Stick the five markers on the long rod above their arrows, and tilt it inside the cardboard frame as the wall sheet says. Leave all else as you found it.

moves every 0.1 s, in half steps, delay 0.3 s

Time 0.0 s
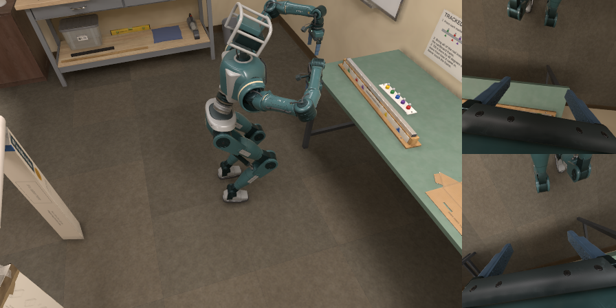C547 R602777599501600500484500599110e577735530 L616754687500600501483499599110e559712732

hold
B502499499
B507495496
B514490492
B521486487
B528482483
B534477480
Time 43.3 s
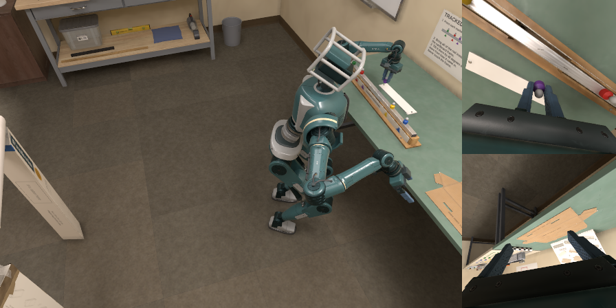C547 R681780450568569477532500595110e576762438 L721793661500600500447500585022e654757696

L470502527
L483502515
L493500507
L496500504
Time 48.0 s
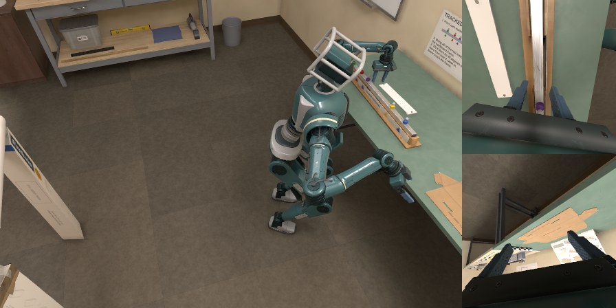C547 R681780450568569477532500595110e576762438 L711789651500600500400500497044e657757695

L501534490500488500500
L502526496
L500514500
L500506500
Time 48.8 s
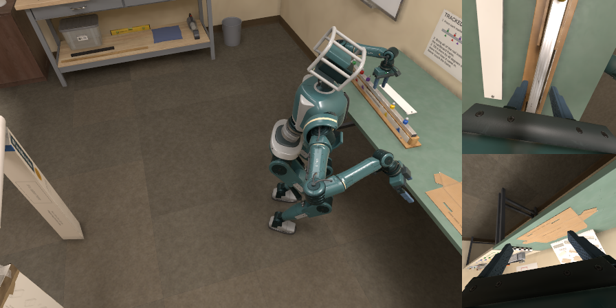C547 R681781450568569477532500595110e576761438 L712796646500600500402500478044e658757694

L502530502
L502538500
L500538500
L500532500
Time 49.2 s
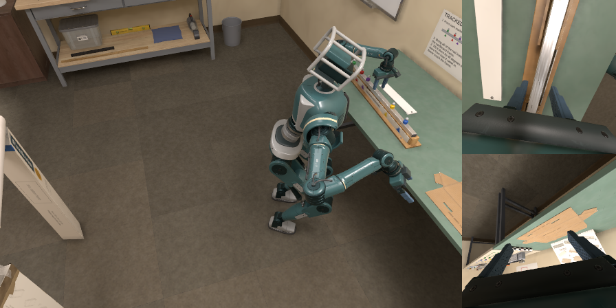C547 R681781450568569477532500595110e576761438 L713799646500600500402500478044e657758695

L500520500
L500512500
hold
hold
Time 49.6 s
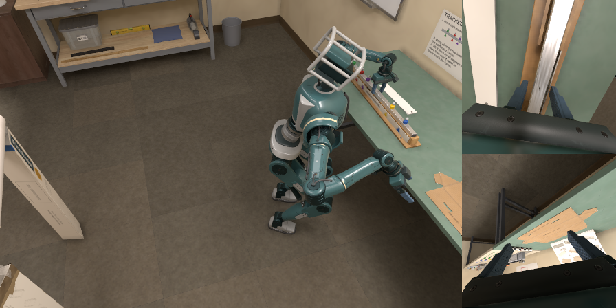C547 R681781450568569477532500595110e576761438 L713806646500600500402500478044e656759695

L500500500500500500460
L500500500500500500460
L500500500500500500460
L500500500500500500467
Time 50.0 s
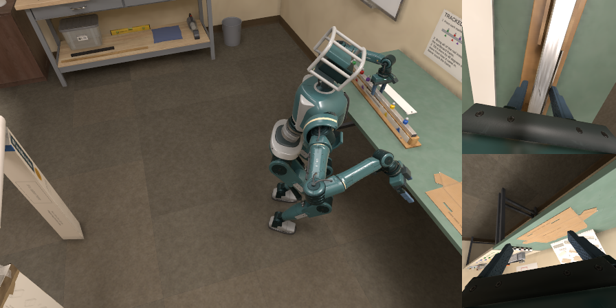C547 R681781450568569477532500595110e576761438 L713807646500600500402500478044e656759695

hold
hold
hold
hold
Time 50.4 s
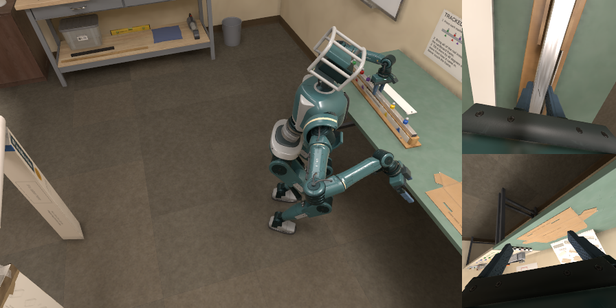C547 R681781450568569477532500595110e576761438 L713807646500600500402500479025e656759695

L500494500
L500484500
L500468500
L500454498
L500438496
L499428490500504500500
L496432474500514500500
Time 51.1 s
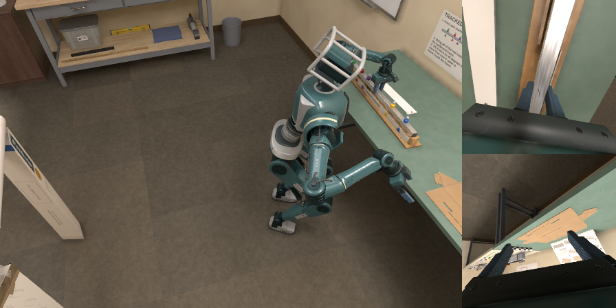C547 R681781450568569477532500595110e576761438 L713803646500600500402500478025e657758695

L493442460500520500500e531482481
L492460451500524500500e531480481
L493476446500526500500
L493484444500526500500
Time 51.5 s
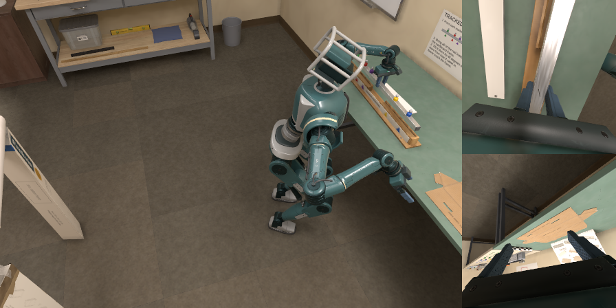C547 R681780450568569477532500595110e576761438 L712789642500600500401500485025e662756692

L491484445498526500500
L492486449498524500500
L492488453500522500500
L495490460500518500500
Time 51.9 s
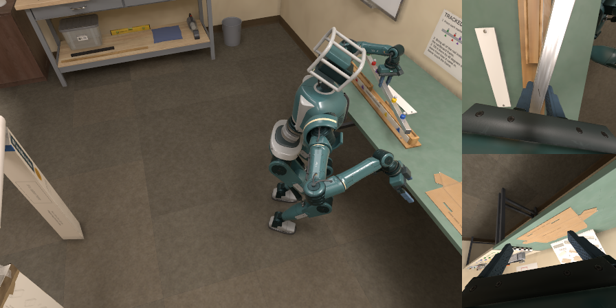C547 R681780450568570477532500595110e576762438 L711784631500600500400500504025e670753687

L495492470500514500500
L496494480500510500500
L499494486
L499496494
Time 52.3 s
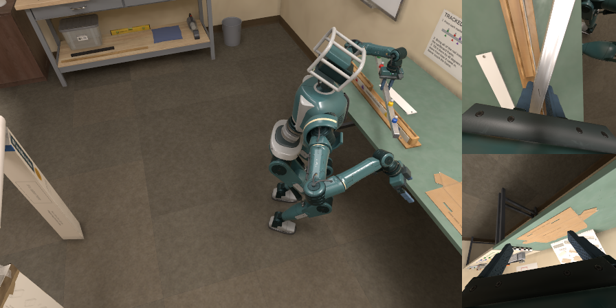C547 R681781450568569477532500595110e576762438 L709781621500600500402500520025e675751683

hold
hold
hold
hold
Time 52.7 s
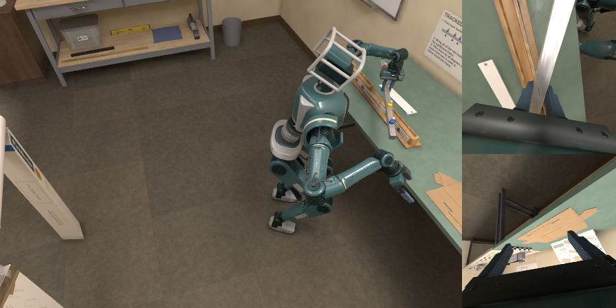C547 R681781450568570477532500595110e576762438 L709781619500600500403500523025e677751681

B500500498
B500499494
L500498500500502500500 B500497489
B501496484
B501496480
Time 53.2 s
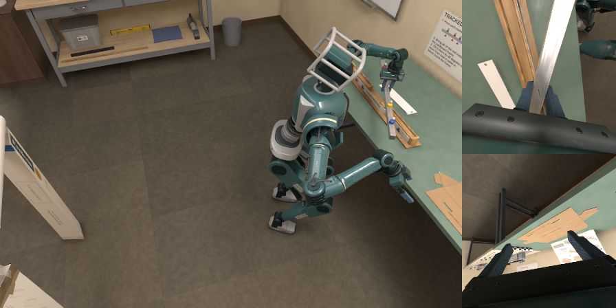C547 R680780450568569476533500594110e575762438 L709781618500600500403500524025e677751681

B501495476
B501493472
B501492467
B501492463
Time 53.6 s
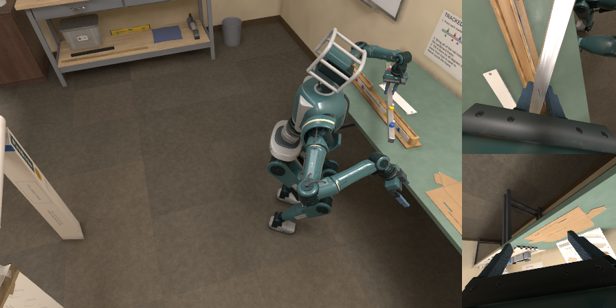C547 R673780443566569472538500592110e567762438 L712781610500600500405500530025e684751674

B502491459
B502490456
B502489452
B502488448
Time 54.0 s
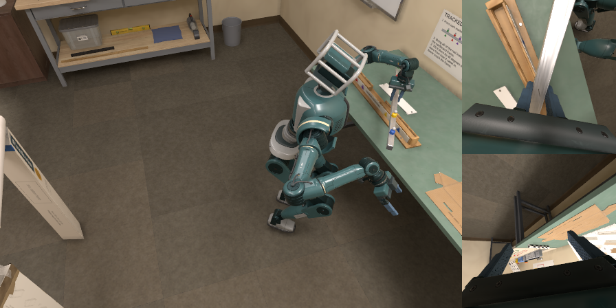C547 R657780432563569465548500587110e552762439 L715781593500600500409500541025e694751660

B502487444
B502487441
B502486438
B502485435
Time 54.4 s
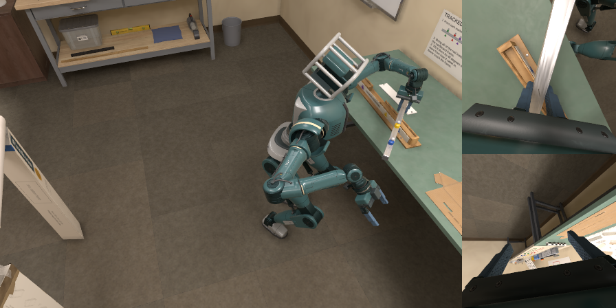C547 R634781419557569456562500579110e531762443 L717781569500600500416500555025e706751639

B502484431
B503484429
B503484427
B502483425
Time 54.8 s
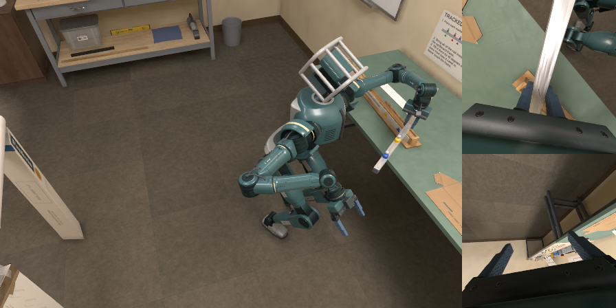C547 R602781409547569445576500565110e506762452 L713781539500600500429500570025e717751610

B502482422
B503482419
B503482418
B502481418
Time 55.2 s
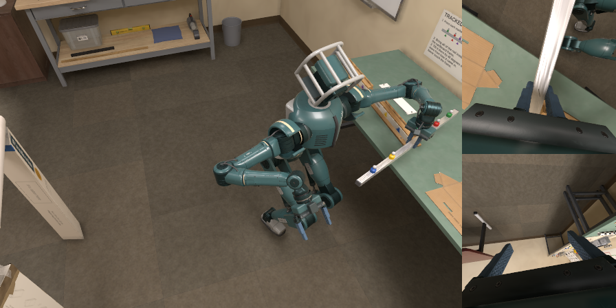C547 R564780405533569436589500546110e480762469 L702781507500600500447500585025e722751574

B502481417
B503480415
B503480413
B503480413
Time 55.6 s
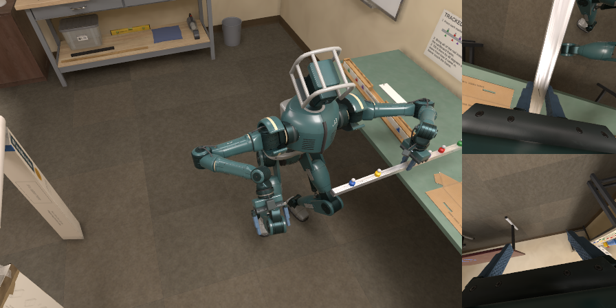C547 R522781411516569430598500522110e457762494 L681781475500600500470500595025e717751536

B502481414
B502481414
B503481414
B503480414
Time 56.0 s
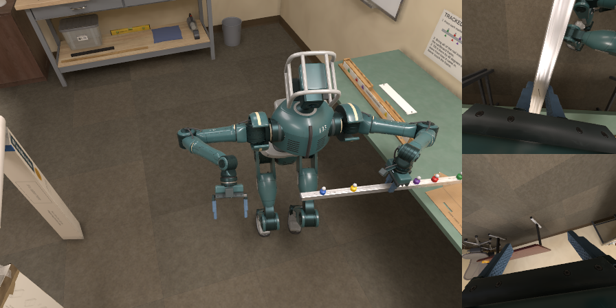C547 R481781428497569428600500496110e440762526 L651781448500600501496499600025e702751497

B503480416
B502481416
B502482417
B503482418
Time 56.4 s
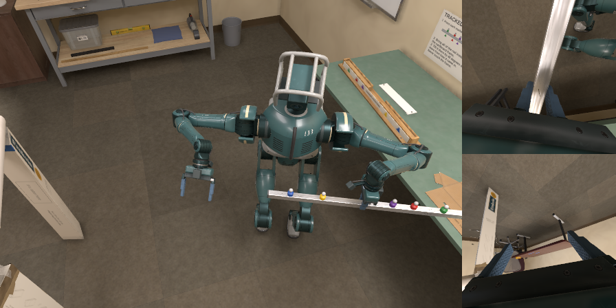C547 R447781455478569431595500470110e433762560 L616781431500600501522499598025e678751464

B503482421
B503482422
B502482424
B502483427
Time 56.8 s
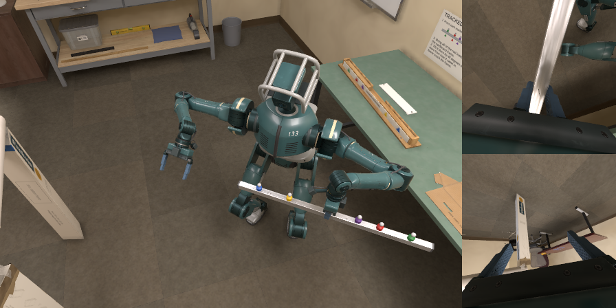C547 R422781488462570439585500447110e434762594 L580781423500600500546499589025e648751440

B502484429
B502485433
B503485434
B503486437
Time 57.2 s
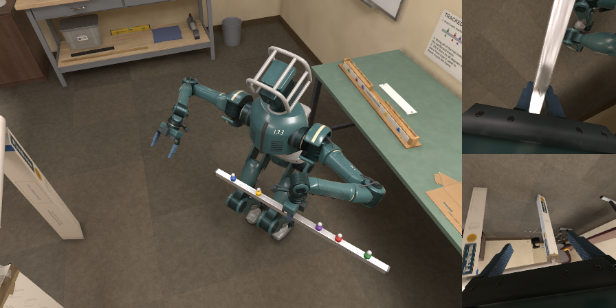C547 R406781524449569449571500429110e442762623 L545781424500600500565500576025e616751425

B502487440
B502487444
B502488448
B502489452
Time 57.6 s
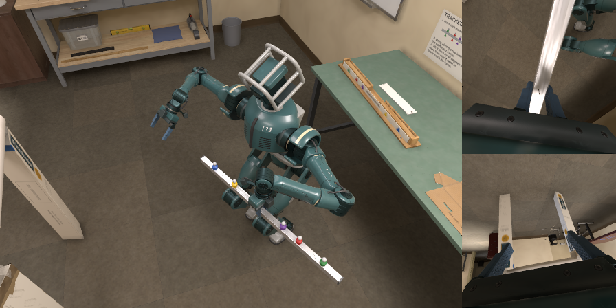C547 R400781555440570460556500417110e454762646 L517781430500600500578499562025e586751418

B502490455
B501491459
B501492463
B501492467
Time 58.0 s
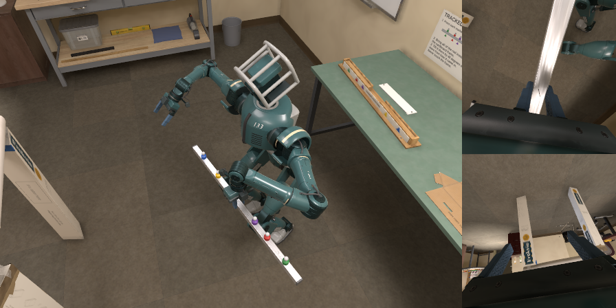C547 R399781580435569469543500410110e467762662 L496781439500600500587500550025e563751417

B502493471
B501495476
B501496481
B501496485
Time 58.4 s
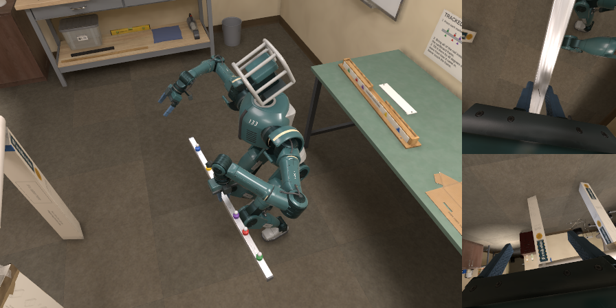C547 R401781598432569476533500406110e477762672 L483781448500600500591500541025e547751418

B501497489
B500499493
hold
hold
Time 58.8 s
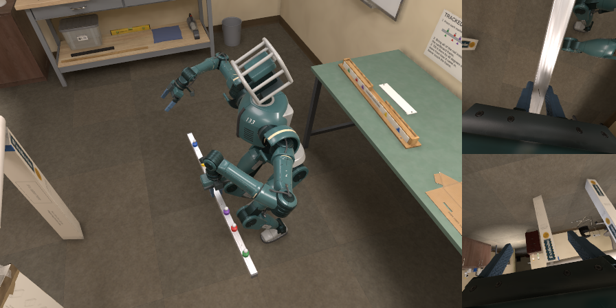C547 R402781606431570480528500404110e481762676 L477781452500600500593500536025e540751420

hold
hold
L490504501502500504500
L474514500503500510500
L452530502506500520500
